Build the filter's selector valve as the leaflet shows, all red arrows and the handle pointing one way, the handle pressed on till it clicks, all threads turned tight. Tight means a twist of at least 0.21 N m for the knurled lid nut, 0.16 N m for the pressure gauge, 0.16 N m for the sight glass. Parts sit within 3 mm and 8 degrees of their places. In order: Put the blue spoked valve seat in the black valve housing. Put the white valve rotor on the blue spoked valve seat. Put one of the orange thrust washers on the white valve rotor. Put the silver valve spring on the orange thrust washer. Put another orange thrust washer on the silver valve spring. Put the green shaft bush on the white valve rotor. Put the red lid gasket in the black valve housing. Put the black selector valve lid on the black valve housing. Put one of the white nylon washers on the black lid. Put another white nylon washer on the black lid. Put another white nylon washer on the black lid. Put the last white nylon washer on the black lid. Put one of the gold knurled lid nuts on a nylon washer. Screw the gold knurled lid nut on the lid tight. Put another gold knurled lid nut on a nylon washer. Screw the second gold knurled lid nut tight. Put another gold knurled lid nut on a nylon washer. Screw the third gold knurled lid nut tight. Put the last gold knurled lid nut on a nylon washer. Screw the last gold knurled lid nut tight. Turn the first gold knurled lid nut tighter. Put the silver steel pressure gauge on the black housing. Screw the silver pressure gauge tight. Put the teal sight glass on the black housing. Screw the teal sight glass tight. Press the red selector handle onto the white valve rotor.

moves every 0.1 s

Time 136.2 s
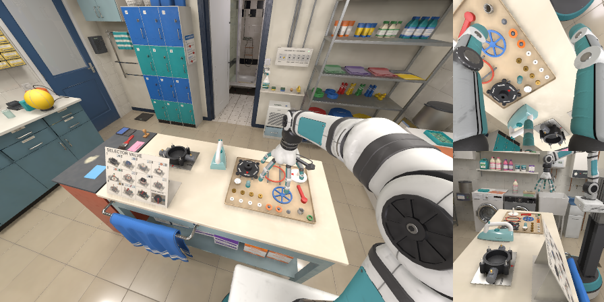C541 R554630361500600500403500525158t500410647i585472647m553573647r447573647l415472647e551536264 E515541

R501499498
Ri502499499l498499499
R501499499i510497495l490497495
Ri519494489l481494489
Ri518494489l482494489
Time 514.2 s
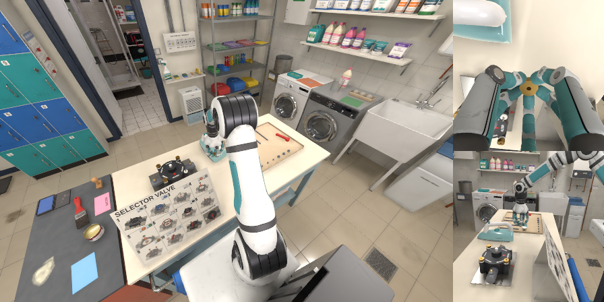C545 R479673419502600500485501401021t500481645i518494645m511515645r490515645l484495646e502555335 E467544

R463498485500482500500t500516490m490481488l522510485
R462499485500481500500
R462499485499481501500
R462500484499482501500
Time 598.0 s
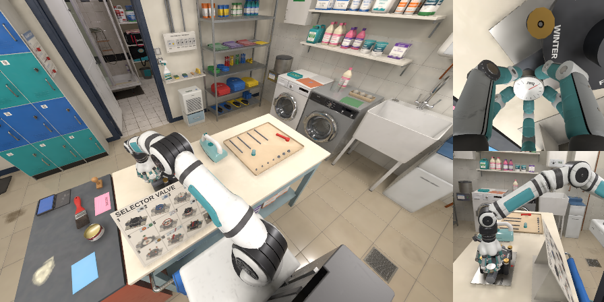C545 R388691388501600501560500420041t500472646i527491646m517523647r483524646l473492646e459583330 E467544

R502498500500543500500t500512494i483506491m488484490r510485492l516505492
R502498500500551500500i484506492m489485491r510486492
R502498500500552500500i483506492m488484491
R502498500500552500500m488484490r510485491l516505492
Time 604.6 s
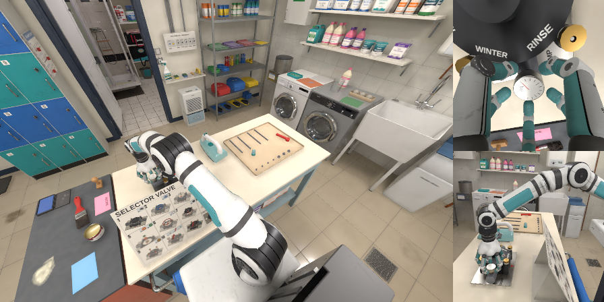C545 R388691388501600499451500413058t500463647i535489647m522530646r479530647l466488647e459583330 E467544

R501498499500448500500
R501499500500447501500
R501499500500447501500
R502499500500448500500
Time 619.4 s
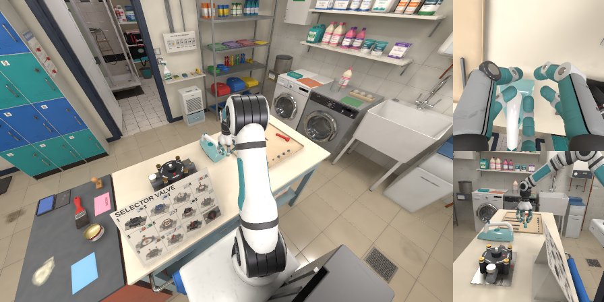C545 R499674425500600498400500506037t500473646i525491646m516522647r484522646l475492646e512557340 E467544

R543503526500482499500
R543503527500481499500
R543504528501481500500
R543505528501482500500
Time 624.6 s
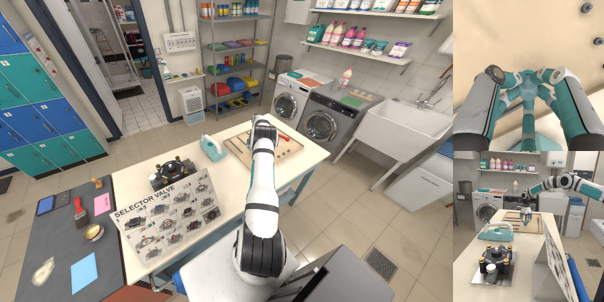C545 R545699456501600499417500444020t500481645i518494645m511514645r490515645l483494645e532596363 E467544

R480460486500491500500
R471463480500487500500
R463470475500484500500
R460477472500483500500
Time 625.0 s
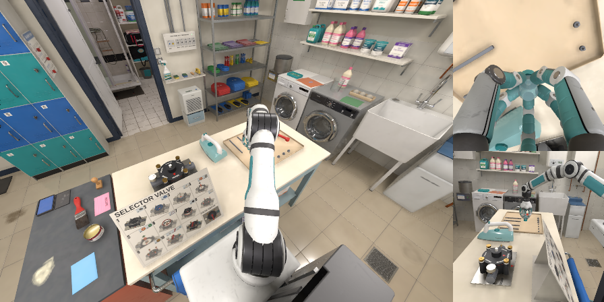C545 R536685450501600500426501433020t500481645i518494645m511514645r490515645l483494645e526578356 E467544

R458484471499482500500
R456488471499481500500
R455490471499481501500
R454491472500482501500
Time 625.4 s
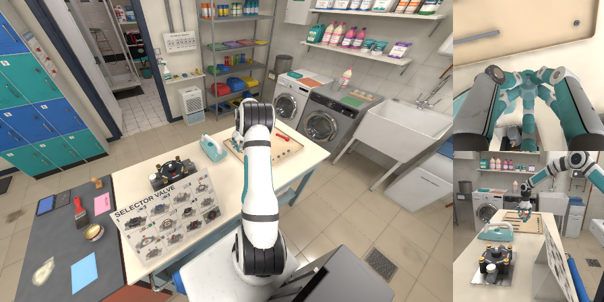C545 R516678437501600500450500413020t500481645i518494645m511514645r490515645l483494645e518565348 E467544

R453492475500482500500
R452493477500482500500
R451494480499482501500
R450494482499482501500
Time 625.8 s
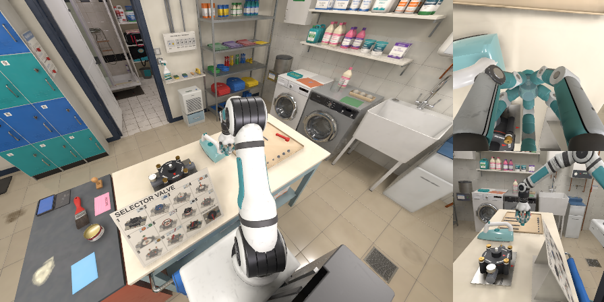C545 R495675427501600500475500403020t500481645i518494645m511514645r490515645l483494645e509559341 E467544

R449495485500482500500
R449496488500482500500
R448497492500481501500
R448498495500481501500i477509484m484480484l524507484
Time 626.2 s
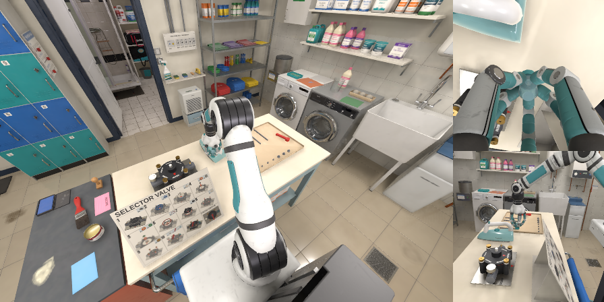C545 R473674422501600500502500400020t500481645i518494645m511514645r490515645l483494645e500559339 E467544

R448500497500482500500
R448501498500483500500
R448502499500486501500
R449505499500489501500r514480485
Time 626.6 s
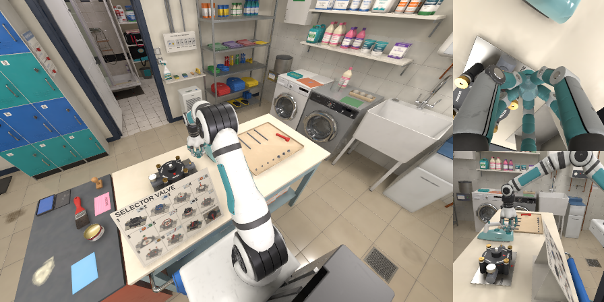C545 R450675421502600501527500404020t500481645i518494645m511514645r490515645l483494645e490564340 E467544

R458513499500492501500
R469520499500495500500
R484522500500497501500
R496520500500499501500
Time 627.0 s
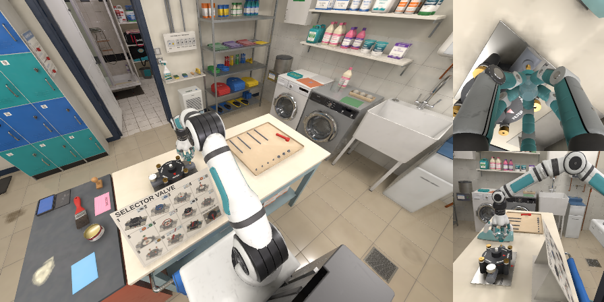C545 R436682421502600500536500407020t500481645i518494645m511514645r489514645l483494645e482573343 E467544

R503512499
hold
hold
R501499500
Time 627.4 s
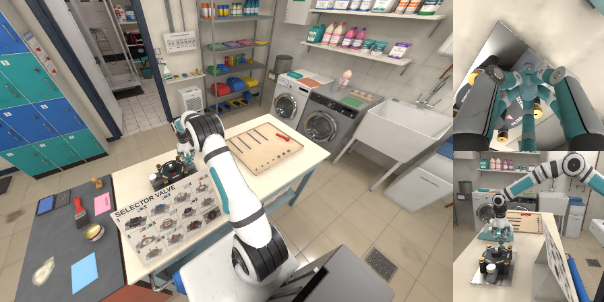C545 R436686421501600500536500407020t500481645i518494645m511514645r489514645l483494645e482574344 E467544

hold
R501502501
R502505501
R502507500
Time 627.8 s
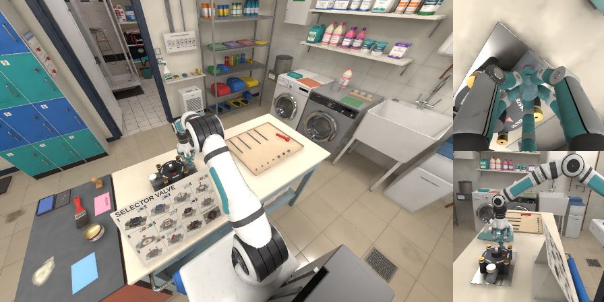C545 R436687421501600500535500407020t500481645i518494645m511514645r489514645l483494645e482575344 E467544

R502506499
R501506499
R501506500
R501504500
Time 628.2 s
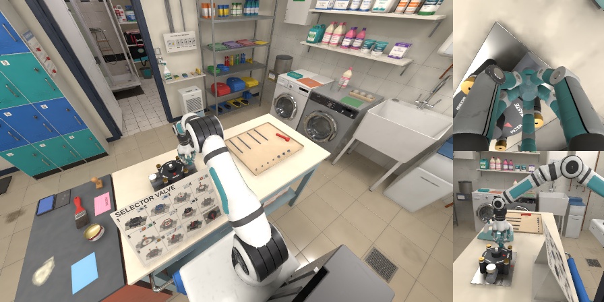C545 R436690421501600500535500406020t500481645i518494645m511515645r490515645l483494645e481576345 E467544

hold
hold
R500500499500522500500r513479484l525506484
R501500499500544500500
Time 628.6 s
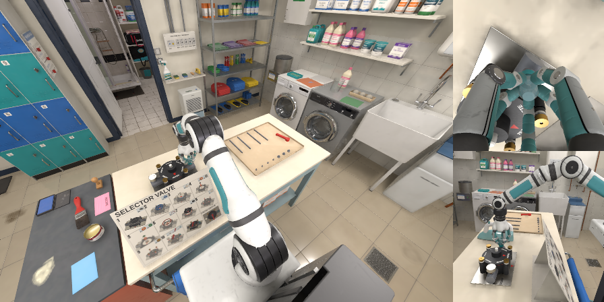C545 R436691421501600500515500401020t500481645i518494645m511515645r490515645l483494645e481577345 E467544

R501500499500553500500
R501500499500553500500
R501500499500553500500
R501500499500553500500
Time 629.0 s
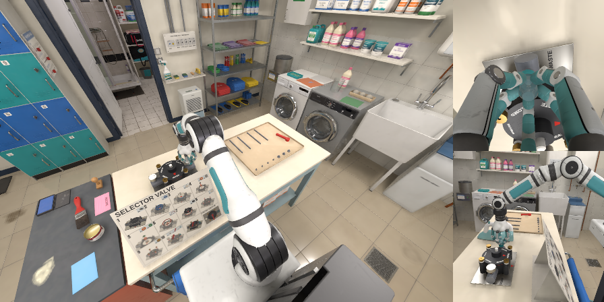C545 R436691421501600500440500420020t500481645i518494645m511514645r489514645l483494645e481577345 E467544

R501501499500553500500
R501501499500554500500
R500501499500554500500
R500501498500553500500t500518489
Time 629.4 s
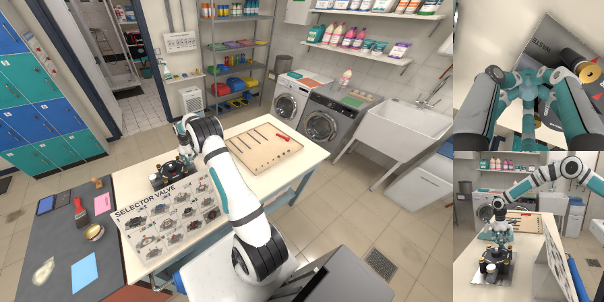C545 R436691421501600499401501486020t500481645i518494645m511514645r489514645l483494645e481577346 E467544

R500501498500553501500
R500501498500553501500
R500501498500553500500
R500501498499553500500
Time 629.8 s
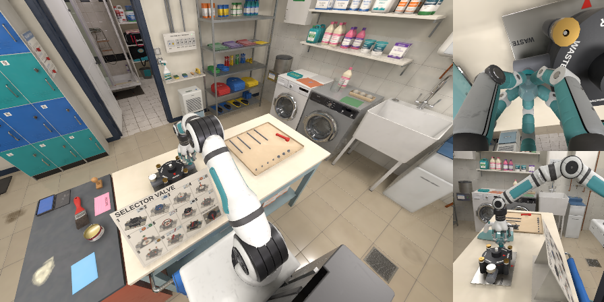C545 R436691421500600500420500561020t500481645i517494645m510514645r489514645l482494645e481577345 E467544

R500501498499553501500
R500501498500553501500
R500501498500553500500
R499500498500553500500
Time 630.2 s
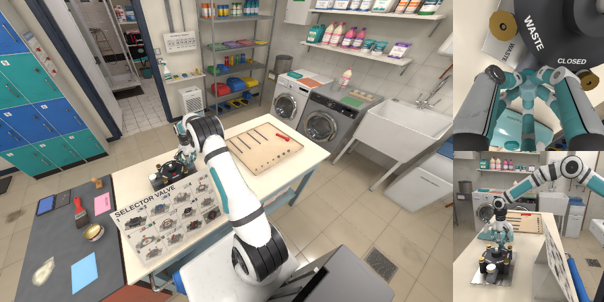C545 R436691421499600500487500599020t500481645i517494645m510515645r489514645l482494645e482577345 E467544

R499500498500554500500i476508485r515479484l526507483
R499500498500554501500
R499500499500553501500
R499500499500553500500
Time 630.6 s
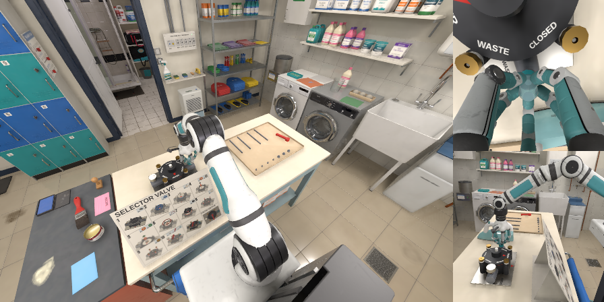C545 R436691421499600500562500579020t500482645i517494645m510515645r489515645l482494645e481576345 E467544

R499500499500553500500
R499500499500553501500
R499500499501553501500
R499500499500553500500
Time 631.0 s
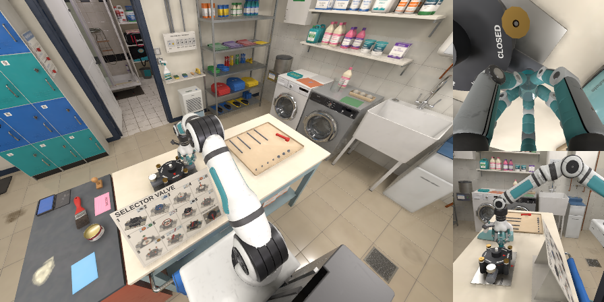C545 R436691421500600501599500512020t500482645i517494645m511515645r489515645l483494645e481576345 E467544

R499500499500553500500
R500500499500553500500i477508485r514479484l525506484
R500500499501553500500
R500500499500550500500
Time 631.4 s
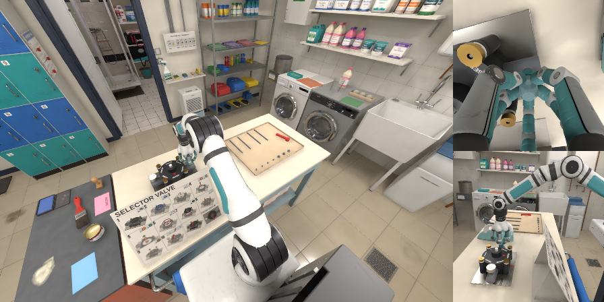C545 R436691421501600501579500438020t500482645i518494645m511515646r490515645l483494645e481576345 E467544

R500500499500531500500
R500500499500511500500
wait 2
Rt500513493i482506489m488485489r510484489l519504489
Rt500505498i494502497m496494497r504494497l507502497
Rt500499500i500500501m500500501r500501500l499500500
